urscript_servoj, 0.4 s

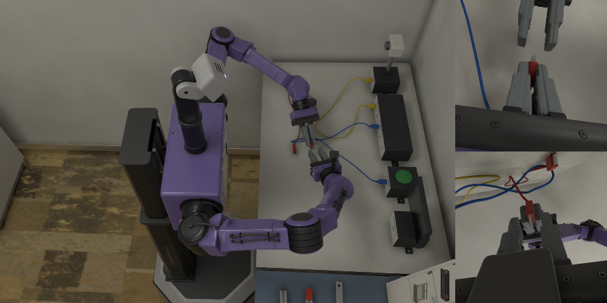R joints 109 10 47 90 51 -46 66, 437 150 855, -25 91 -34, -96 -27 0, 26. L joints 110 91 53 124 127 48 -88, 423 206 847, 23 -83 -50, -97 -26 0, 10. Torso joints 633. Base. Camera 238 -763 2224, -7 56 -83, 100 4 -6
servoj([1.8971, 0.1693, 0.8131, 1.5769, 0.8954, -0.7956, 1.1454]) # right
rq_move(185) # right
servoj([1.9155, 1.5950, 0.9280, 2.1661, 2.2153, 0.8312, -1.5339]) # left
rq_move(228) # left
set_torso([0.633])
set_base([0.000, 0.000, 0.0000])

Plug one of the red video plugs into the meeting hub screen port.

servoj([1.8965, 0.1671, 0.8124, 1.5731, 0.8943, -0.7986, 1.1487]) # right
rq_move(193) # right
rq_move(242) # left
set_base([0.000, 0.000, 0.0001])
